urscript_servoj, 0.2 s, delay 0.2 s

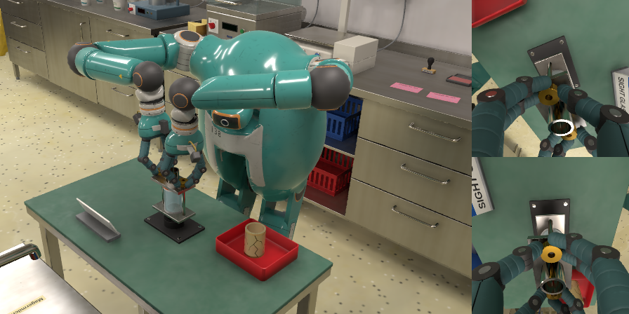R joints 94 47 -66 110 95 -88 -87, 406 -40 154, 2 12 -99, -98 18 0, 11, tips 0 -16 144, 12 5 144, -12 19 146. L joints 108 49 -86 101 -70 77 36, 426 51 155, -7 -10 -99, 82 -58 0, 11, tips 0 16 144, 12 -7 143, -12 -18 146. Torso joints 477. Base. Camera 1245 705 763, -75 -47 -46, -54 84 3
servoj([1.6349, 0.8183, -1.1521, 1.9114, 1.6520, -1.5345, -1.5206]) # right
rq_move(232) # right
set_thumb([0.000, -0.016, 0.144]) # right
set_index([0.012, 0.005, 0.144]) # right
set_middle([-0.012, 0.019, 0.146]) # right
servoj([1.8881, 0.8574, -1.5041, 1.7613, -1.2204, 1.3356, 0.6319]) # left
rq_move(232) # left
set_thumb([0.000, 0.016, 0.144]) # left
set_index([0.012, -0.007, 0.143]) # left
set_middle([-0.012, -0.018, 0.146]) # left
set_torso([0.477])
set_base([0.000, 0.000, 0.0000])

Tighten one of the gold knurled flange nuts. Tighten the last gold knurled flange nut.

servoj([1.6637, 0.8060, -1.1813, 1.9687, 1.5912, -1.5415, -0.7916]) # right
rq_move(231) # right
set_thumb([0.000, -0.017, 0.144]) # right
set_index([0.012, 0.007, 0.144]) # right
servoj([1.8543, 0.7860, -1.4534, 1.6707, -1.2219, 1.4568, -0.0324]) # left
rq_move(255) # left
set_thumb([0.000, 0.015, 0.144]) # left
set_index([0.012, -0.008, 0.142]) # left
set_base([0.000, 0.000, 0.0001])
